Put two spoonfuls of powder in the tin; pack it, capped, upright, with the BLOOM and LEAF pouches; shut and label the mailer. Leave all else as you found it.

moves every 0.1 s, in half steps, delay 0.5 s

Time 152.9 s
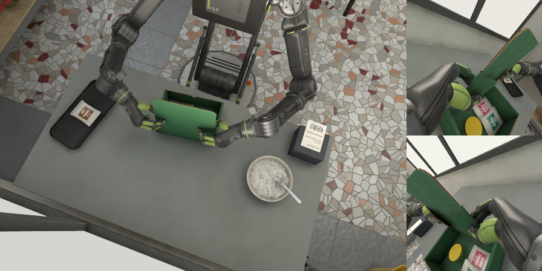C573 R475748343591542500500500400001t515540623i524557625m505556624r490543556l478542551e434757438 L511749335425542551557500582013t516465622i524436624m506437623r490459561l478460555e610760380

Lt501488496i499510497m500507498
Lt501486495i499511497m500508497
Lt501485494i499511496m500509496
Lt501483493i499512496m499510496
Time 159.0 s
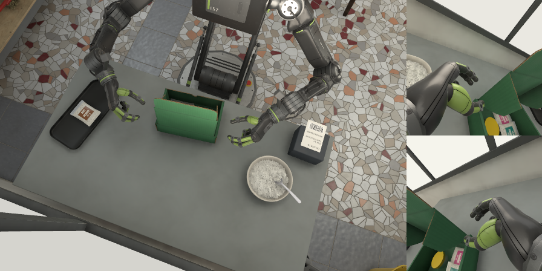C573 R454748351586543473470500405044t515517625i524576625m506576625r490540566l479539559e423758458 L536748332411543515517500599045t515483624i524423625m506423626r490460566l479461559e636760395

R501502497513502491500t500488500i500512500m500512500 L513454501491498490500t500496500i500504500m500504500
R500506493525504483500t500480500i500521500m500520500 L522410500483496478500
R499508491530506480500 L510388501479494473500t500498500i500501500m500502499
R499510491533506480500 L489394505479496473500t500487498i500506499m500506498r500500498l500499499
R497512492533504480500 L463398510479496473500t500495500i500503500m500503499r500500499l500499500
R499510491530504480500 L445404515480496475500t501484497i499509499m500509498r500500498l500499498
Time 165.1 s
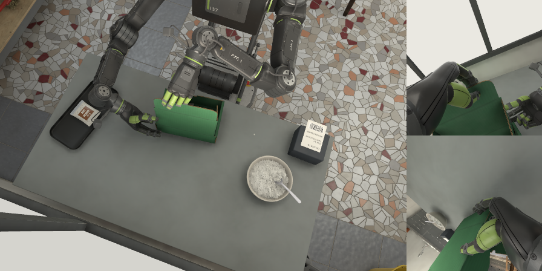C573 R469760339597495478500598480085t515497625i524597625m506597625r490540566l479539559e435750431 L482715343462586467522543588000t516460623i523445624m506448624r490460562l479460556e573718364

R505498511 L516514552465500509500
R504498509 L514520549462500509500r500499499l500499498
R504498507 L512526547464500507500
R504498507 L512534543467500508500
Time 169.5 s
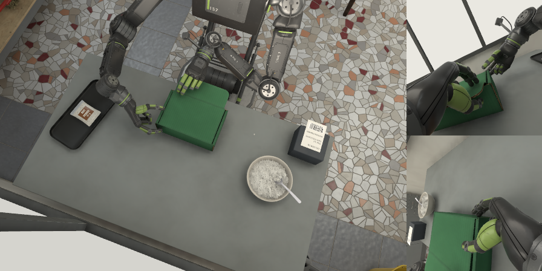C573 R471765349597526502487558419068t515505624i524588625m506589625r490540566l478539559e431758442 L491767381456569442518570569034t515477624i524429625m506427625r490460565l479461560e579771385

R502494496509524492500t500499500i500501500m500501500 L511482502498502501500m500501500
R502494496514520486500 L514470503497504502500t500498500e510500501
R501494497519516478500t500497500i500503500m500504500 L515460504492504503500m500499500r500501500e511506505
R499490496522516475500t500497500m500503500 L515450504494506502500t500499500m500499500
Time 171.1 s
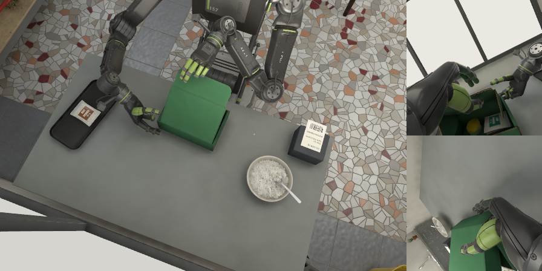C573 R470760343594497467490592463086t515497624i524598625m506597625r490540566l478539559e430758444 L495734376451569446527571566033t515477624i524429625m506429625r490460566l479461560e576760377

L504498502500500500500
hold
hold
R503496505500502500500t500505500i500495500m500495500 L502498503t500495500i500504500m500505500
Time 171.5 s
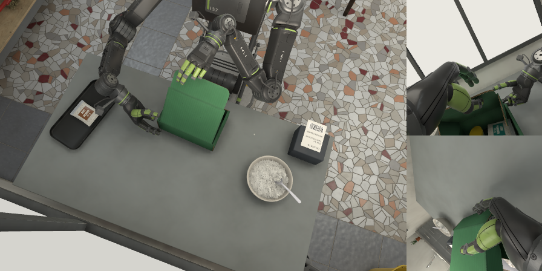C573 R470760342593496464494596473086t515496624i524598625m506597625r490540566l478539559e431756441 L493726371452572450529567569034t515478624i524429625m506429625r490460566l479461560e572754374

R506494508500504500500 L502500506
R506492508500506500500i500495500m500495500 L503500508t500495500i500504500m500505500
R506492508501506497500t500502500m500498500 L504502507500502500500t500495500i500504500m500505500
R506492508501504497500t500513501i500493501m500493500r500500498l501500499 L504502507t500496500i500504500m500505500
R506494508500504500500t500506500i500497500m500497500r499500500l501500500 L504502507500502500500t500496500i500504500m500505500
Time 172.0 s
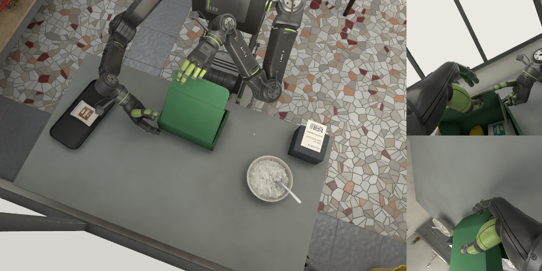C573 R470760342593496464494596473086t515497624i524597625m506597625r490540566l478539559e431756442 L493726371453572450529567569034t515478624i524429625m506429625r490460566l479461560e572754374

Rt501515500i499492501m500493500r500500498l500500498 L503500508t500496500i500505500m500505500
Rt500493499i500503499m500503500r500500501l500500501 L503500508500502500500t500495500i500505500m500505500
L503500508t500495500i500505500m500505500
L503502505500502500500t500495500i500505500m500505500
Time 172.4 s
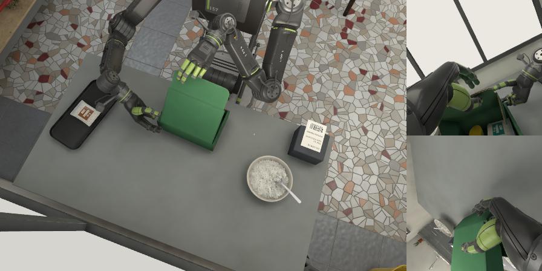C573 R470759344592495461494596473075t515502625i524592625m506592625r490540566l478539559e430757444 L493727372452572450529567568023t515472624i524433625m506435625r490460566l479461560e572754375

Rt500496500i500502500 L504500507t500495500i500505500m500505500
L504500507500502500500t500495500i500505500m500505500
L503500508t500495500i500505500m500504500
L502502506500502500500t501494498i499502499m500503498
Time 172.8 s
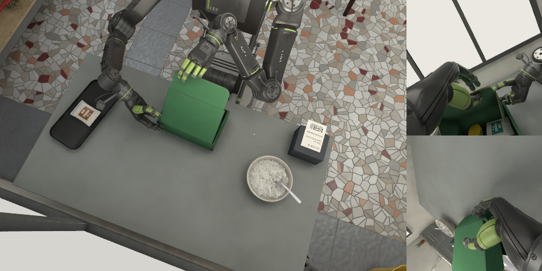C573 R471758344591495459494596473058t515513625i523586626m506587625r490540564l479539558e429758445 L493727373452572451530567568012t515468625i524439625m506441625r490460566l479461560e572755375

Lt502483493i498506497m499508495r500499498l500499498
L503502505498500501500t503473487i497511494m498513492r500500497l501500497
L508512512493500504500t504470485i497513494m498515491
L512522518486500507500r500500497l501499497
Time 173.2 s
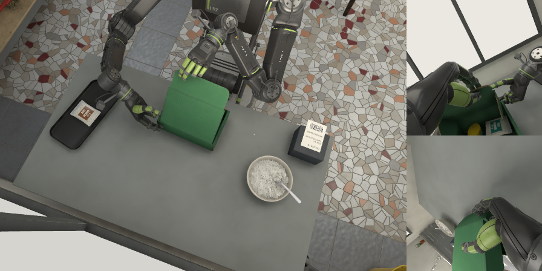C573 R471758344591495459494596473073t515502625i524591625m506591625r490540566l479539560e429758445 L494728374451572451531567568002t515463625i524445625m507446626r490460566l479461560e572755375

L512528518481500508500r500500497l501500497e535520505
L509528513480500509500t504472486r500500497e538518506
L504524507481500511500r500500497l500500498e536516507
L501518502481500511500e533514506
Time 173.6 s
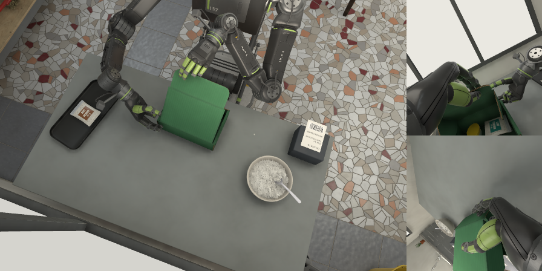C573 R471758344591495459494596473073t515503625i524591625m506591625r490540566l479539560e429758445 L494729375451572451532567567000t515460624i523447625m505447625r490460565l479461558e573756375

L499514496480498509500r500499497l500500498e528508503
L498510489483500507500e526506502
L498508489491500504500m497515492l500499498e517504500
R504498502502500499500 L498506494r499499498
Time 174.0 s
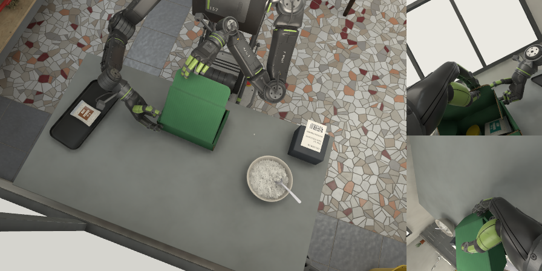C573 R471758345591495459494596473073t515503625i524591625m506591625r490540566l479539560e429758445 L495734378447562443528577558000t515460624i523447625m508447625r490460561l479461555e579760377

Rm497498500
L499502496
Rm497497500 Lr500498499l500499499
Rm497496500
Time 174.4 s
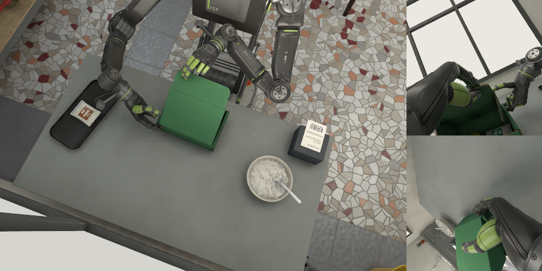C573 R471758344591495459493596473074t515503625i524591625m508593625r490540566l479539560e429758445 L495736378442549435522586545000t516459624i523447625m508447625r491460558l479461552e586762378

Rm496496500 L501500497
L502490499
L503478501500498500500
Rm498496500 L502478496497498502500
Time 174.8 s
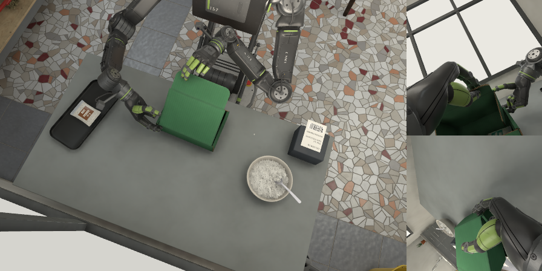C573 R470758344591495459494596473074t515503625i524591625m508593625r490540566l479539560e429758445 L495736378442548434521587545000t516459624i523447625m508447625r490459556l479459551e586762378

L499484491491498504500
Rm500498500 L495488486487500506500
Rm500499500 L494488484487500506500
Rm500499500 L494490480487500506500e513488491
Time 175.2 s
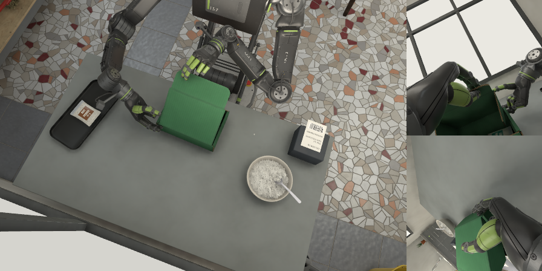C573 R471758344591495459494596473073t515502625i524591625m505591625r490540566l479539560e429758445 L495735378442548434521587545000t516459624i523447625m508447625r490457556l478458551e585762377

Rm500499500e496494501 L493492478487500506500t502474487m497516490e513486491
Rm500499500 L492494477486500505500
Rm500499500 L490496475486500505500
L490498475487498506500
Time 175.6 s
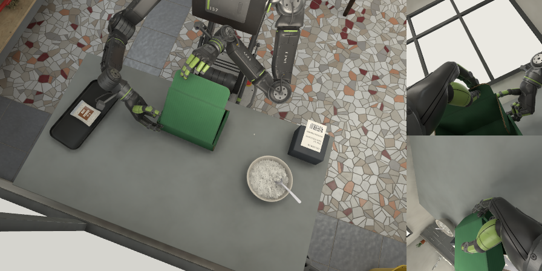C573 R471758344591495459494596474073t515503625i524591625m505590625r490540566l479539560e429758445 L494731376441542431518590539000t516459623i524446625m508447625r490457556l478458551e586761376

L490500475487498506500
L490504475489500505500
Rm498496500 L492506477489500505500
L494506484t502476488i497515493m498517490
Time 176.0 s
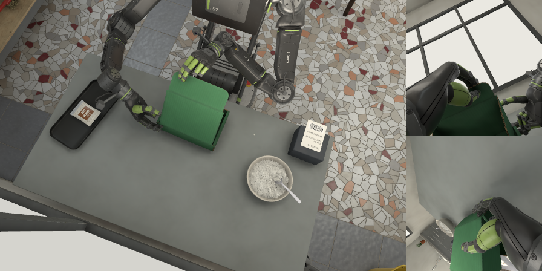C573 R471758344591495459494596473074t515502625i524591625m506591625r490540566l479539560e429757445 L493729372440533427515594531000t516458623i524446625m507447625r490457556l478458551e588759375

L498506489
Rm497495500
hold
Rm496495500
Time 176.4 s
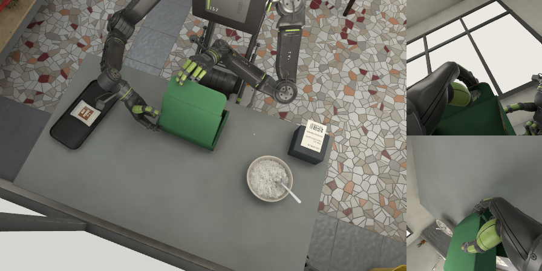C573 R470758344591495459494596473074t515503625i524591625m508593625r490540566l479539560e429757445 L490728367438522424510597521000t516458623i524445625m506446625r490457556l478458551e590758375

Rm496494500
hold
hold
hold
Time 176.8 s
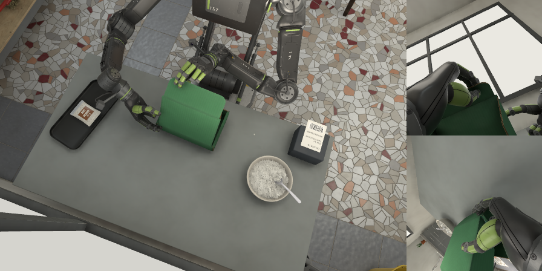C573 R470758344591495459493596473074t515503625i524591625m508593625r490540566l479539560e429757445 L490728366438520424508598519000t516458623i525446625m507446625r490457556l478458551e590758375

R505500504502498499500t500499500i500501500
R507500503502496499500m497496500 L500510500500498500500t501474487i495515493m497519489
R509500503504494499500 L502514503497496499500
R509500506t500499500i500501500 L501518502
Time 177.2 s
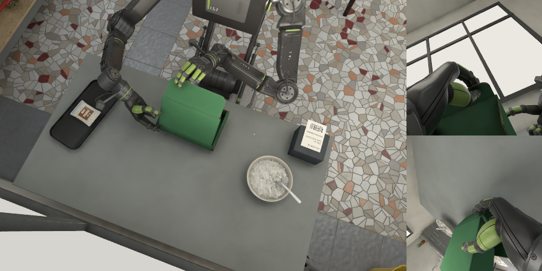C573 R470758344591495459493596473074t515503625i524591625m506592625r490540566l479539560e429757445 L490728366438520424508598519000t516458623i525446625m507446625r490457556l478458551e590758375

R510502508t500499500i500501500m497498500 L502522499
R508502509502498499500 L502524499500500500500e505504504
R508502509500498500500m497499500 L502526499498500501500e505504504
Rm498500500 L502524499
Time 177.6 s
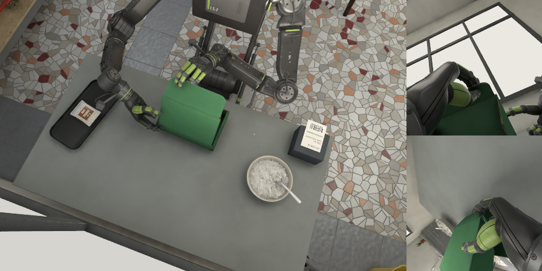C573 R471758344591495460494596473074t515502625i524592625m506591625r490540566l479539560e429757445 L490728366439519423507598518000t516458623i525446625m507446625r490457556l478458551e590758375

L502524499
R508500504500498500500m498501500 L502522499
L502522499t503471486i496512495
Rm498502500 L501522497
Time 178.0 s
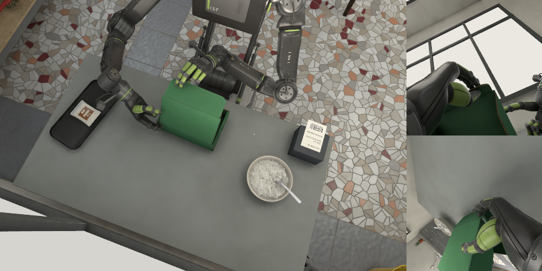C573 R471758345592495461494596473076t515501625i524593625m506591625r490540566l479539560e429757445 L490732367439516423506599515000t515459623i525447625m507446625r490457556l478458551e591760376

L499522496
hold
Rm497501500 L498516494
hold
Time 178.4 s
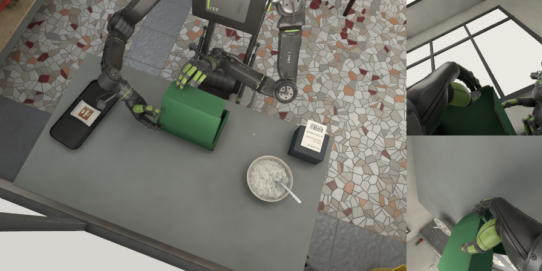C573 R471758345592495461493596471076t515501625i524593625m506591625r490540566l479539560e429757445 L491735368439515422506599515000t515460624i524448624m507446625r490457556l478458551e592761377

hold
R508504504500498500500i500501500 L498514494t502477490i498509496m498515492
L499518496t501492498i499503499m499505498
R507504507498496501500 L501520497507500496500t500501500i500499500m500499500
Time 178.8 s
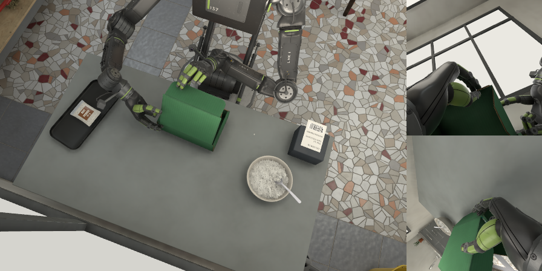C573 R471758345592495461493595471077t515501625i524593625m507593625r490540566l479539560e429757445 L491736368439514422506599513000t515460624i523448624m507445625r490457556l478458551e592763378

R507504507497496502500 L499522496509498496500t501503500i500497500m501498500
R507504507495498503500m496501501 L501520497511500495500t501504500i500495500m501496500
R506504506495498503500 L500516500513500494500t501515499i500483500m500486499r500502504l500501504
R506504506495498503500m497503501 L500514500516500494500t501516499i501480500m499485499r500501504l500501503e497500499
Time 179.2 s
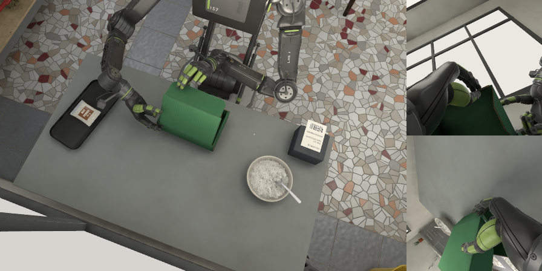C573 R471758345592495462493595470077t515501625i524593625m507593625r490540566l479539560e429757445 L491737369439514422506599513000t514460624i523448625m506445625r490457556l478458551e592763378

R507504507495496503500m499501500 L501514502519500492500t501512499m499487498r500502507l501502506e496500501
R507504507493496504500m500501500 L502514503520500491500t500504500i500495500m499494499l500501503e498502501
R506504506493498504500 L505516504523500492500t500499500i500502500m499499499r500500504e497504502
R504504507492498506500t500505500i500497500m500498499l500500499 L505518504525500490500i500504500m499503500r500500502l500500502
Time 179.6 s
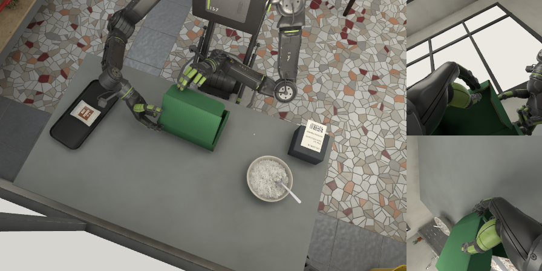C573 R472758346593495463491593466077t515501625i524593625m506592625r490540566l479539560e429758447 L491740369439519423508598518010t514466625i523443625m507438626r490457556l478458551e592764379

R504504507492496506500t500513501i500493501m500494500r500500497l500500498 L505516504524500489500m499505500r500500502
R504506507490496507500t501522500i499489501m499489499l501500497 L506516506522500490500m499507501r500500502
R504506507488496508500t501522498i499488500m499488499r500500497 L504516507522500490500m499507501r500500502l501500502
R506504508485496510500t500491499i500504499m498502500r500500502l500500502 L506516508525500490500m499507501
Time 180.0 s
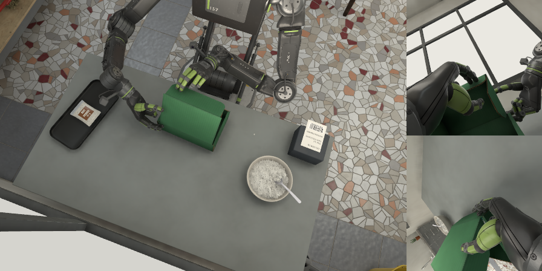C573 R472759347594496465488591460077t515501625i524593625m507593626r490540566l479539560e429759448 L491744370441534427514594532041t515479624i524426625m507420624r490459563l478460556e592765379

R506504508483494511500r500500502l500500502 L505518511523500492500
R504504507491494508500m497504500 L503514505514500493500m500502502
R505504504498498504500m497502500r500500501l500500501 L500506500
R504502502 Lm501497503
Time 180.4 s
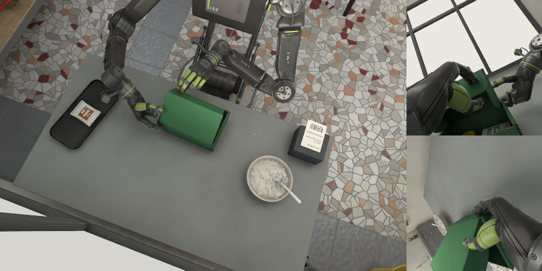C573 R473760347594498467486587453055t515516625i523585626m508588625r490540563l479539557e429760449 L492748371443547432520588544036t515478624i524428625m506425624r490459565l478460558e591765380

Lm501495503
R501498502500500500500 L501498502500500500500m501494503
Rm497499500 Lm501493503
Rm497498500 Lm501493502
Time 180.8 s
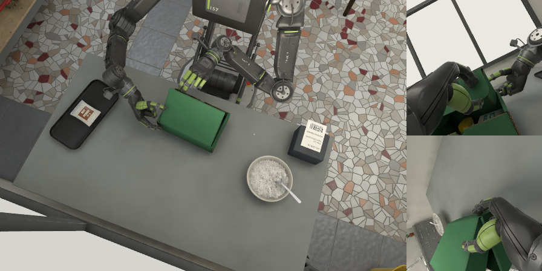C573 R473760348595501470482581444073t515504624i523591625m507592625r490540565l479539559e429761451 L493750373446558438524580554032t515478624i524429625m505434624r490459566l479461559e589767381

Lm501494502
Rm498497500 Lm501494502
Rm498496500
hold
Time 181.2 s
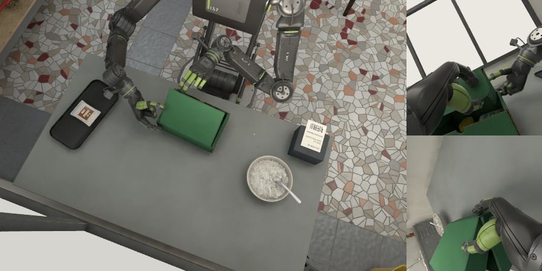C573 R473760348595501470481581444074t515503624i523591625m506593625r490540566l478539560e429761451 L493750373447558438524580554032t515478624i524429625m506432625r490459566l479461559e589767381

Rt500502500i500498500m499498500
R505504504496498505500t500508500i500495500m500496500l500500499 L502506503506504498500m500497501
R507508503490498514500t501520499i500490500m500490499r500500498l501500497 L506514508512508497500
R507510503488496518500t501530497i499485500m500485499r500500497 L507520510514508495500
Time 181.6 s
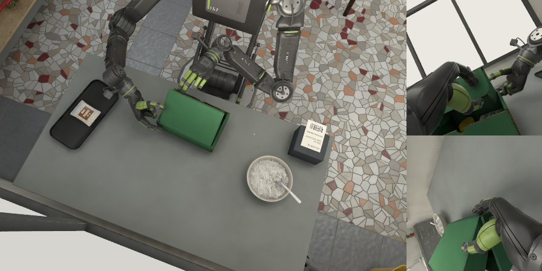C573 R473760348595501470481580444074t515503624i523591625m506593625r490540566l478539560e429761451 L493750373447558438524581554034t515478624i524429625m507428626r490459566l479461559e589767381

R506508506487492516500t501527496i499487500m499486499 L507522510511504495500m500498500
R504506507487490516500t500516497i499487499m499485499r500500497l501500497 L504522509511500495500
R503504505488492515500t500505499i500492499m499486499l500500498 L504524509511500495500
R506504506490492514500t499496501i501498499m499490499l500500499 L503526508508500494500
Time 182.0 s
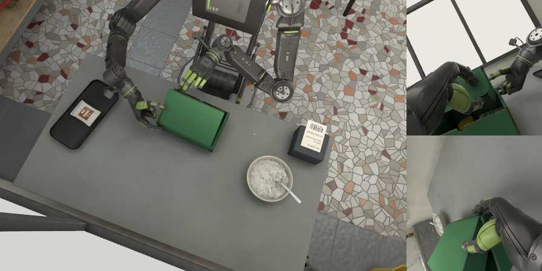C573 R473761348595503470479578441068t515507624i523588625m507592625r490540566l478539559e429761451 L494751374446559440526579556035t515478624i524429625m507427626r490459566l479461559e590767381

R507504507490492514500t498484503i501509501m499498500r500500502l500500502 L504528507507500496500
R507504507490492514500t498475503i501516501m499504500l500500504 L503526505m500495502e509504503
R507506507491492516500t498476502i500515501m499505500 L502528503506500498500
R507506507491492516500t498480500m499504500r500500502 L501528502
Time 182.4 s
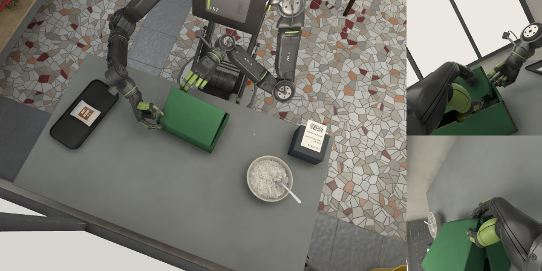C573 R473763349596513475473568432026t517535621i522570625m507582625r490540562l479539555e428762452 L495756377447566447530573562033t515478624i524429625m506430624r490459566l479461559e592769383

R506506506491492516500t497486499i500503500m498501500r500500502l500500501 L502528503503502498500
R505506504495494511500t497490499l500500501 L501520502
R505504504t498497500m498500500
Rt500513501i500496500m499495500l500500499
